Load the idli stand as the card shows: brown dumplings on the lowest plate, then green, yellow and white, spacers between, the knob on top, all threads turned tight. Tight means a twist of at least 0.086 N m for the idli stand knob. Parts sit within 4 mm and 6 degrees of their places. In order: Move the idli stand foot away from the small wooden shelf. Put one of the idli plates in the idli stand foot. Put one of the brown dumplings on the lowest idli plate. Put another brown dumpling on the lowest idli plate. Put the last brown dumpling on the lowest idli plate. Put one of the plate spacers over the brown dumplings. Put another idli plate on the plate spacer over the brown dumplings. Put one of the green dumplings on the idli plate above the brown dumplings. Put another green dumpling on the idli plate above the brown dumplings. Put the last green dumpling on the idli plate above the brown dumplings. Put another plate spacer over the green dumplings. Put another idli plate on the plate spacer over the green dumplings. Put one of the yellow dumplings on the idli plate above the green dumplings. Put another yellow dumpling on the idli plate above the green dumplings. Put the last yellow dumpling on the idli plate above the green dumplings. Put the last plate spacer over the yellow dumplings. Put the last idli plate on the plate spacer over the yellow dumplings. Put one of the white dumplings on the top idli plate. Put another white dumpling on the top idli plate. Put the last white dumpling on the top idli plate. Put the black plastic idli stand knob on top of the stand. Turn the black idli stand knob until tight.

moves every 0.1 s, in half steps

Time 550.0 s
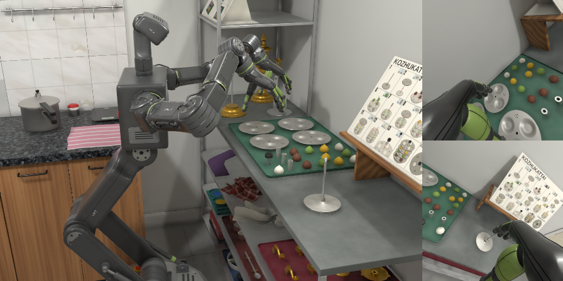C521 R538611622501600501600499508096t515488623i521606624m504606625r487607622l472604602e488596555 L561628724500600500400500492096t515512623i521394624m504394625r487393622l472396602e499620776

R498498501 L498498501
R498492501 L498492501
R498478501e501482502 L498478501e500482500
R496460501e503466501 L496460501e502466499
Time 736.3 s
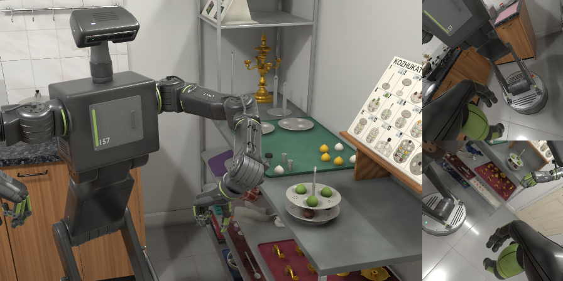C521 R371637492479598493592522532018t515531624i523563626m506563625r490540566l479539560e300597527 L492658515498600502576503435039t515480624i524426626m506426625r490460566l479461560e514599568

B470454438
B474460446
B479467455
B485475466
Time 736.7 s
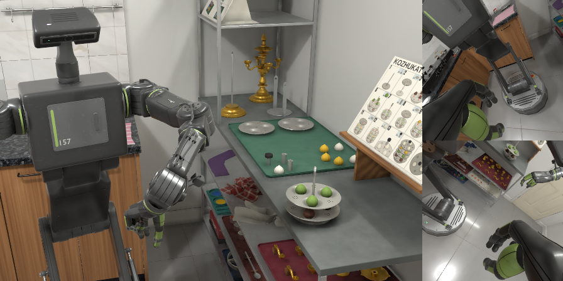C521 R332637500478598496596522517018t515531624i523563626m506563625r490540566l479539560e268597545 L454658503499600503564503423039t515480624i524426626m506426625r490460566l479461560e486599551

B490484478
B496493490
hold
hold
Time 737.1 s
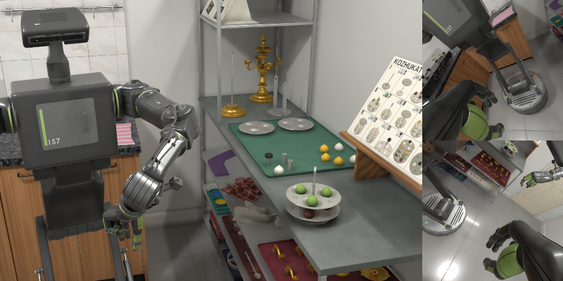C521 R323636503478598497597522512018t515531624i523563626m506563625r490540566l479539560e261597550 L446658501499600503561503421039t515480624i524426626m506426625r490460566l479461560e479599548

hold
hold
hold
hold
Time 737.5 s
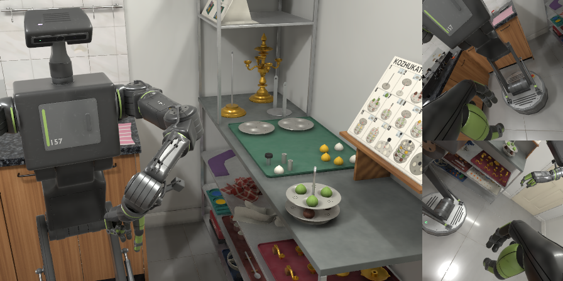C521 R323636502478597497597522512018t515531624i523563626m506563625r490540566l479539560e261597551 L446658501499600503561503421039t515480624i524426626m506426625r490460566l479461560e479599548

hold
hold
hold
hold
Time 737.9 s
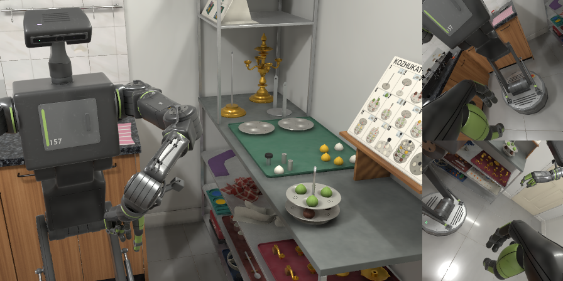C521 R324636502478597497597522513018t515531624i523563626m506563625r490540566l479539560e261597550 L446658501499600503561503421039t515480624i524426626m506426625r490460566l479461560e479599548

L501498504
L508498505500496500500
L520500507499492498500
L533502509499488498500
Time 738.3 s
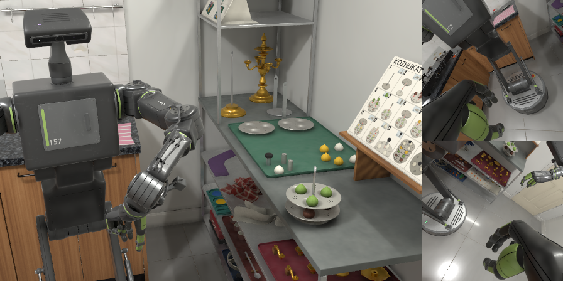C521 R323637502478598497597522513018t515531624i523563626m506563625r490540566l479539560e261597551 L447658501499600503562503422039t515480624i524426626m506426625r490460566l479461560e480599549

L546502512499486498500
L556502517497482499500
L564504520497476497500
L570506526499472496500
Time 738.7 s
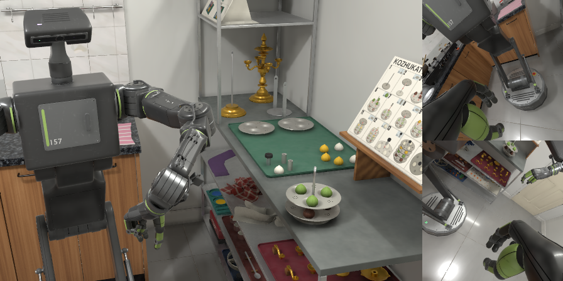C521 R324636502478597497597522513018t515531624i523563626m506563625r490540566l479539560e261597551 L459660504501600501573500432039t515480624i524426626m506426625r490460566l479461560e489599555

L577506532499470496500e553498548
Re499500498 L584506538499468496500e554496561
L588506543499464496500e556498566
L589510553499462498500e556504573
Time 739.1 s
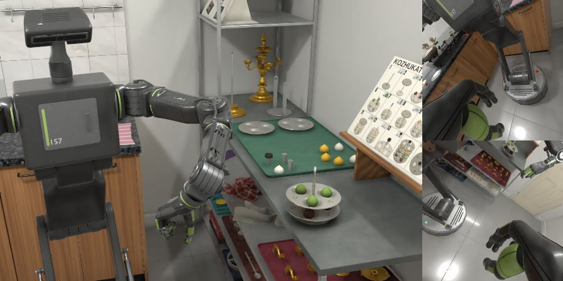C521 R324637502478597497597522513018t515531624i523563626m506563625r490540566l479539560e261597551 L477662511503600501587497452039t515480624i524426626m506426625r490460566l479461560e501599568

L590506560499460498500
L588508567499456498500
L585510574499454498500
L580508579499456498500
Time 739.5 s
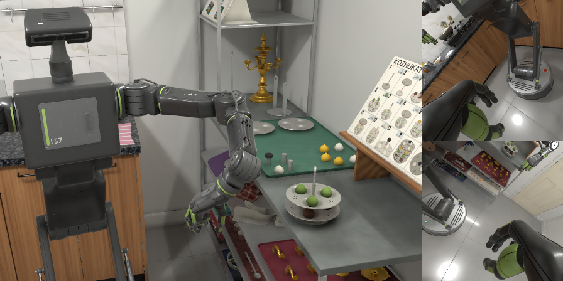C521 R324636502478597497597522513018t515531624i523563626m506563625r490540566l479539560e261596551 L496664524504600501598496481039t515480624i524426626m506426625r490460566l479461560e512600588

L574508585499454498500
L566508588498454501500
L558508589498454501500
L549508588498454501500
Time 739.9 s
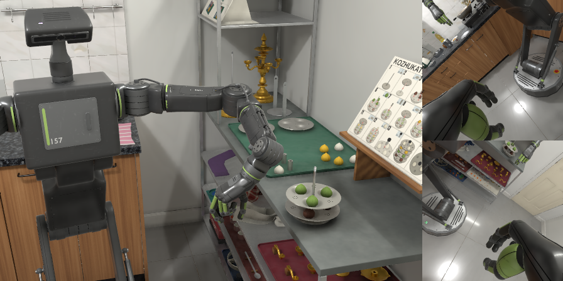C521 R324636503478597497597522513018t515531624i523563626m506563625r490540566l479539560e261596551 L509665540504600501599496512039t515480624i524426626m506426625r490460566l479461560e517601613

L543506589499456503500
L533506586499458503500
L525506582499458503500
L520504580497460503500
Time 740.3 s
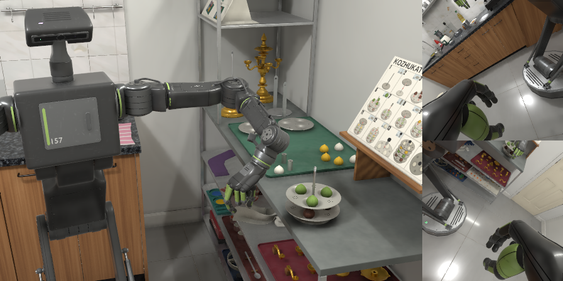C521 R324636503478597497597522513018t515531624i523563626m506563625r490540566l479539560e261596550 L518667559502600501590497543039t515480624i524426626m506426625r490460566l479461560e515602636

L514502574497464503500e469506587
L508502565497466503500e466508578
L505502558497468503500e465510569
L502500551497472503500e464510561
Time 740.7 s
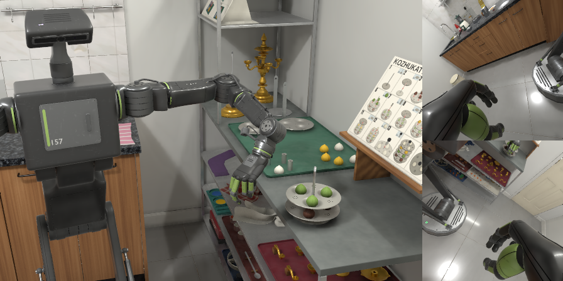C521 R324636503478597497597522513018t515531624i523563626m506563625r490540566l479539560e261597550 L521668575500600499573501568039t515480624i524426626m506426625r490460566l479461560e508604654

L500500545499476503500
L498500535499480503500
L497502531499484503500
L498500522499488503500
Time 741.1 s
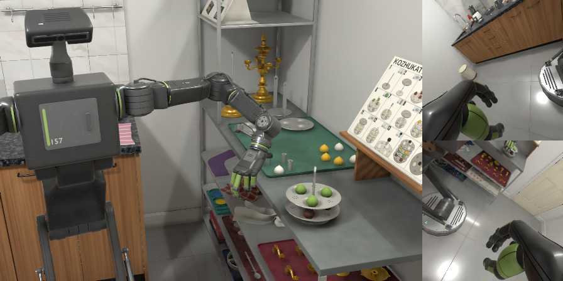C521 R324636503478597497597522513018t515531624i523563626m506563625r490540566l479539560e261597550 L521669583498600498563503578039t515480624i524426626m506426625r490460566l479461560e501605664

L499498513499492503500
L498498505500496500500
hold
hold
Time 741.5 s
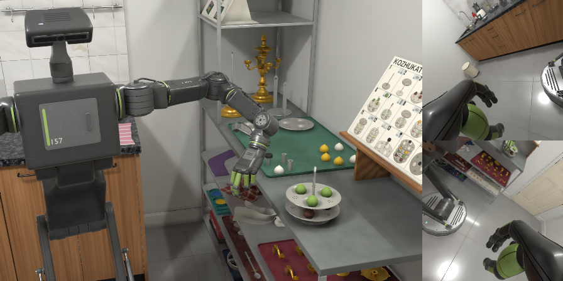C521 R324636503478597497597522513018t515531624i523563626m506563625r490540566l479539560e261597550 L521669586498600497558504581039t515480624i524426626m506426625r490460566l479461560e500605666

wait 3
L499500498
hold
hold
L499498498
B502504505
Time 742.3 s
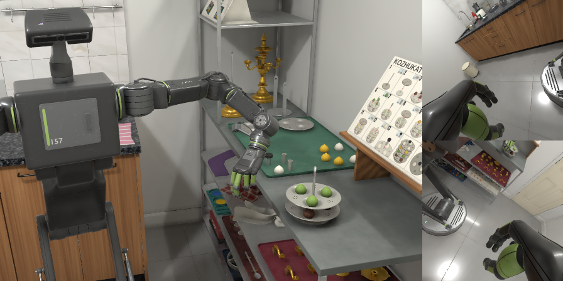C521 R324636503478597497597522513018t515531624i523563626m506563625r490540566l479539560e261597550 L521669585498600497559504581039t515480624i524426626m506426625r490460566l479461560e500605666

B507512515
B512522528
B517532541
B522541552
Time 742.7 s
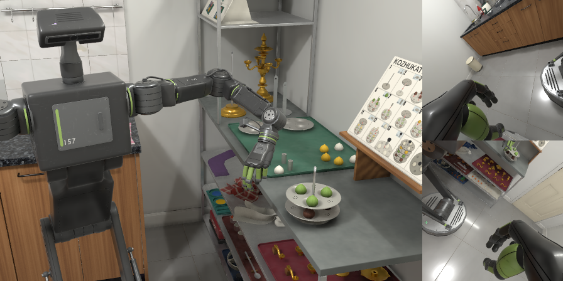C521 R345636497479598495595522522018t515531624i523563626m506563625r490540566l479539560e275597540 L533668598499600497551503586039t515480624i524426626m506426625r490460566l479461560e505605673

B525548561
B527554568
B529558573
B530560576
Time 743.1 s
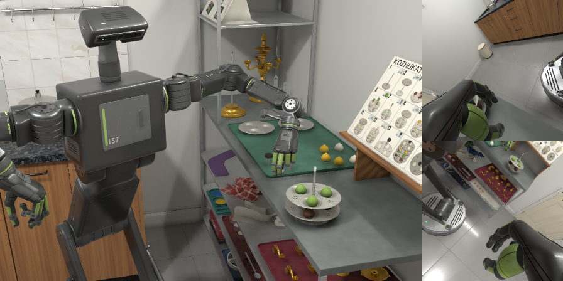C521 R395636490480598490589522541018t515531624i523563626m506563625r490540566l479539560e315597519 L558669627499600497532504595039t515480624i524426626m506426625r490460566l479461560e514605695

B529559576
B529558574
B528555569
B525550563
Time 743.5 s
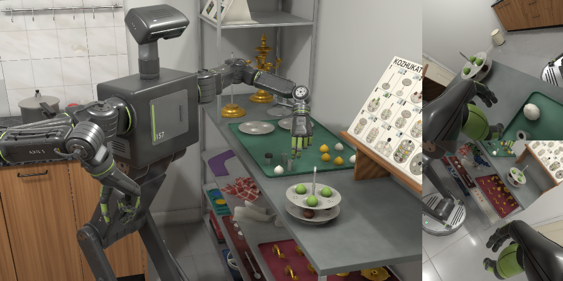C521 R441636494482597487579522557018t515531624i523563626m506563625r490540566l479539560e363597506 L575669660499600496513504599039t515480624i524426626m506426625r490460566l479461560e518605720

B522542554
B518534544
B513525531
B508515519
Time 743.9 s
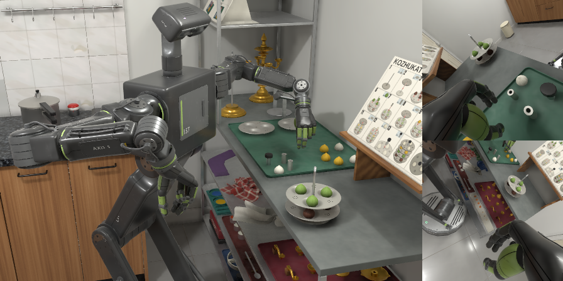C521 R474636502484597484570523568018t515531624i523563626m506563625r490540566l479539560e393597503 L583669686500600496499504600039t515480624i524426626m506426625r490460566l479461560e518605737

L495496498500500500500
hold
hold
hold
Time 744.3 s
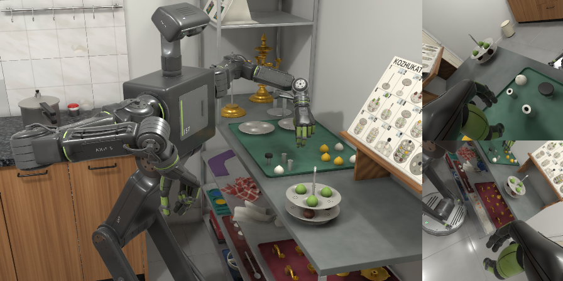C521 R474637502484598484570522568018t515531624i523563626m506563625r490540566l479539560e396597503 L582668686500600496498504600039t515480624i524426626m506426625r490460566l479461560e518605738

hold
hold
hold
hold
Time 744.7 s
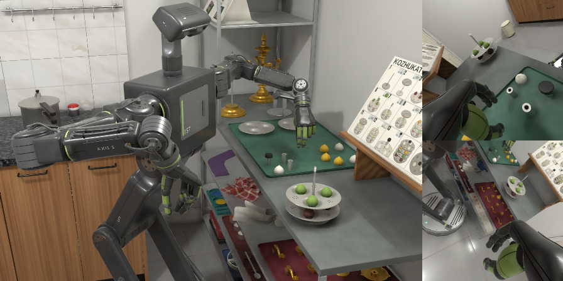C521 R475636503484597484570522568018t515531624i523563626m506563625r490540566l479539560e396597503 L583669686500600496498504600039t515480624i524426626m506426625r490460566l479461560e518605738

hold
L493480498500498500500t500498500i500502500m500501500
L484460502500494500500t501494499i500504499m500503499r500500498l500500499
L465444505500486500500t500497500i500503500m500501500r500500499l500499500
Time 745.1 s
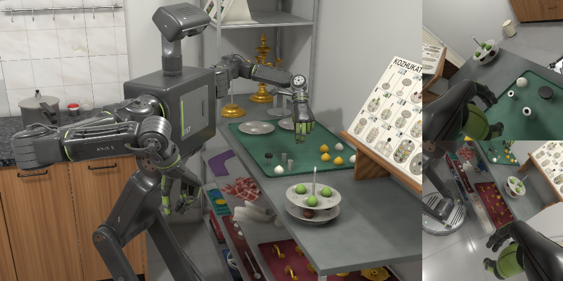C521 R475636502484597484570522568018t515531624i523563626m506563625r490540566l479539560e396597503 L581663687500600496495504600034t515477624i523429625m506428625r490460565l479461559e516605739

L449446507500480500500t500501500i500500499r499500500l500499500
L441492508500480500500t500502501i500499500r500500501l500500501
L447546508500484500500
L465560505498490501500
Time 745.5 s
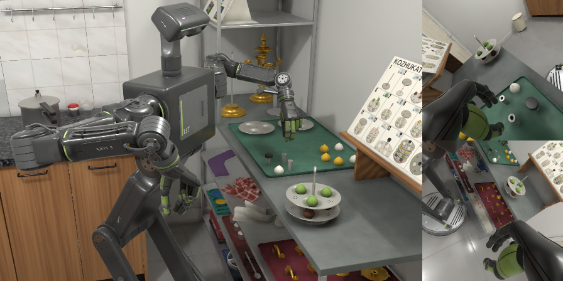C521 R474636502484597484570522568018t515531624i523563626m506563625r490540566l479539560e396597503 L570663688501600496483504598036t515479625i524428625m506428625r490460566l479461560e501604741

L482546503498494501500e478512500
L494524502500498500500
L500508500
hold
hold
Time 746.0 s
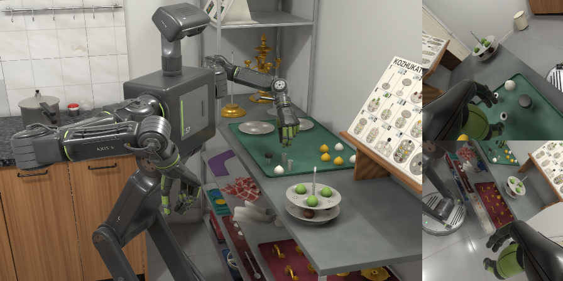C521 R475636502484597484570522568018t515531624i523563626m506563625r490540566l479539560e396597503 L568670689501600495480505598036t515478625i524428625m506428625r490460566l479461560e498606741

L503510497
L504526494
L504540494
L505546496
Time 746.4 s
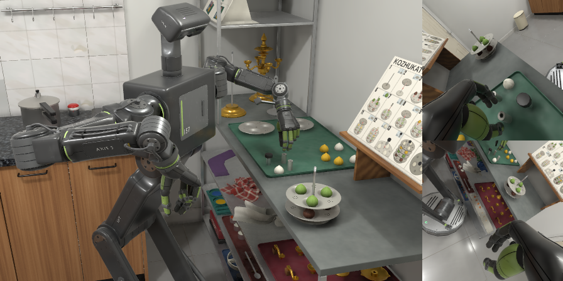C521 R475636502484597484570522568018t515531624i523563626m506563625r490540566l479539560e396597503 L568675688501600495480505598036t515478625i524428625m506428625r490460566l479461560e500606741

L503540497
L501530497t500493499i500505500m500505500
L502516499
L502506499t500494500m500505500
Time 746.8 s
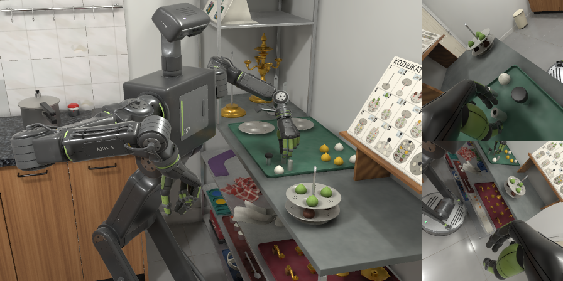C521 R475636502484597484570522568018t515531624i523563626m506563625r490540566l479539560e396597503 L569682688501600495480505598028t515474624i524432625m506431625r490460566l479461560e503607740

L500502500t500496500i500505500m500505500
L499502498t500497500m500505500
L499504498t500496500i500505500m500505500
Lt500496500i500505500m500505500
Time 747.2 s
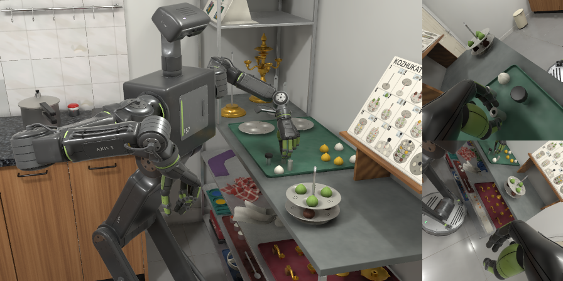C521 R475636502484597484570522568018t515531624i523563626m506563625r490540566l479539560e396597503 L569683687501600495481505598018t515470624i524437625m506437625r490460566l479461560e503607740

L502502499t500496500i500505500m500505500
L502502499t500501500i500505500m500502500
Lt500497499i500501499
Lt500491497i499503498m500503498r500500498l500500498
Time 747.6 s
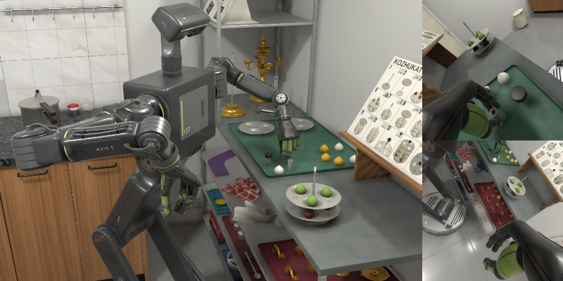C521 R474636502484597484570522568018t515531624i523563626m506563625r490540566l479539560e396597503 L569683687501600495481505598015t515470625i524440626m507440626r490460566l479461560e503607740

Lt501485496i499504498m499505498r500500497l501500497
Li499505498m499505497
L500498500r500500497l501499497
L500482500i499506498m500506497r500500497
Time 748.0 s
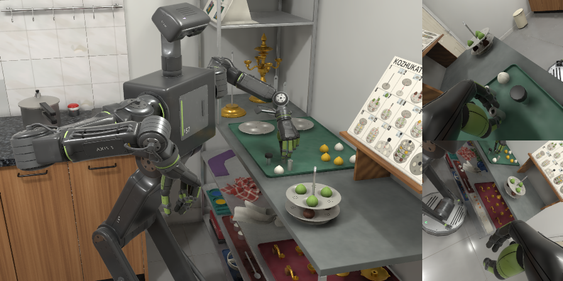C521 R475636502484597484570522568018t515531624i523563626m506563625r490540566l479539560e396597503 L569683688501600495480505598012t515467624i524439625m506440625r490460563l479461557e503607740

L501462497t501489496m500506498l500500498
L502440484r500500497l500500498
L504428466500502500500
L508434437500504500500r500500497l500499498
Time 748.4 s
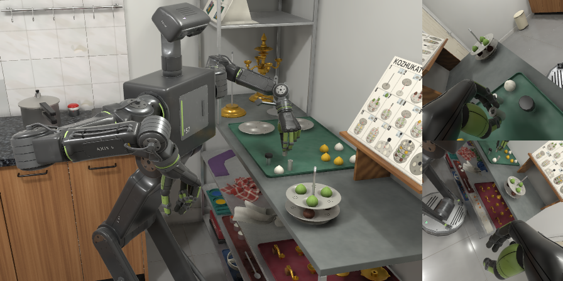C521 R475636502484597484570522568018t515531624i523563626m506563625r490540566l479539560e396597503 L569672684501600495481505598012t515467624i524439625m506440625r491460559l479460554e502605741

L512450414501504502500e546494497
L512460403501506502500r499499498l500499498e562500493
L513460401498506501500
L513462401498504501500
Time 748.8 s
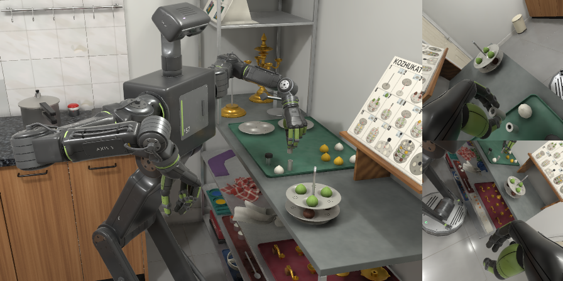C521 R475636502484597484570522568018t515531624i523563626m506563625r490540566l479539560e396597503 L571662665501600496485504599012t515467624i524440625m506440625r490459557l478459552e514604739

L511462401500504500500r500499499l500499499
L511462401500506500500
L511462401500506500500
L512462403499506498500r500498499
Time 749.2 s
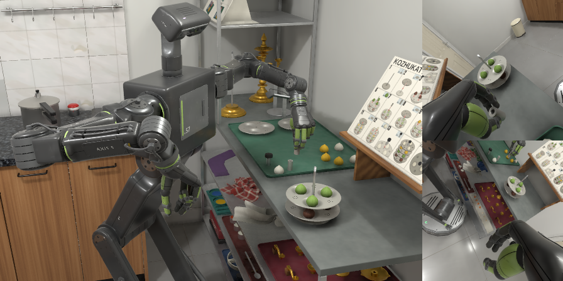C521 R475636502484597484570522568018t515531624i523563626m506563625r490540566l479539560e396597503 L574654644500600496489504599012t515467624i524440625m506440625r490458556l478458551e533602733

L512462403499506498500
L510462404498504501500
L509462402498504501500
L511462401499506498500
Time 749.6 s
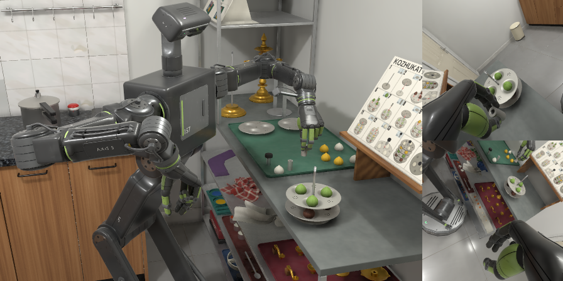C521 R475636502484597484570522568018t515531624i523563626m506563625r490540566l479539560e396597503 L576648625500600495492505600012t515467624i524440625m506440625r490457556l478458551e552601720

L511464401499508498500e574480420
L510464404e564474417
L508464405500500500500
L508468409500494500500
